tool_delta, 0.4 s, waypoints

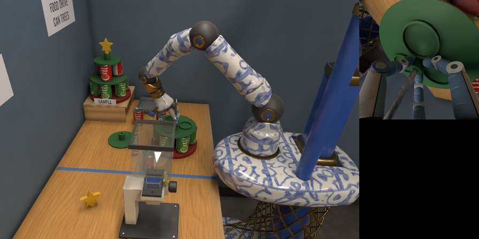R 8 669 1057, 47 88 -1, -41 23 88, 22, tips 0 -20 146, 14 8 144, -18 10 146. Base. Camera 797, 3 53 85, 100 -5 0

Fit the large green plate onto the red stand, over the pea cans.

R499499498499499498485t499508497i498500500m510491494 B500500500
